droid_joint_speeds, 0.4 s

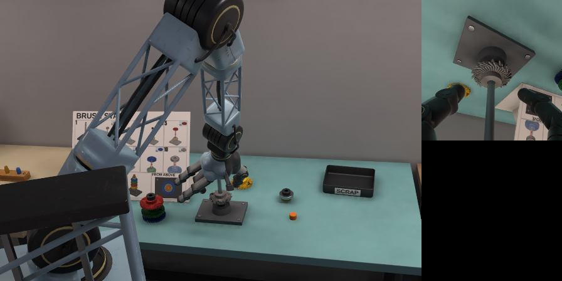R joints 81 39 37 126 -1 4 -144, 518 -387 110, 46 1 -89, -2 100 0, 82, tips 0 -54 176, 30 124 157, 0 52 178, -30 124 157. Torso joints 553. Camera -808 -191 975, 88 -12 -47, -18 -98 -8

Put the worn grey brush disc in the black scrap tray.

[-0.06, 0.13, -0.08, -0.01, -0.06, -0.12, 0.00, 0.49, 0.000, 0.011, 0.000, 0.000, 0.000, 0.000, 0.000, -0.008, 0.000, 0.000, 0.000, 0.000, 0.000]
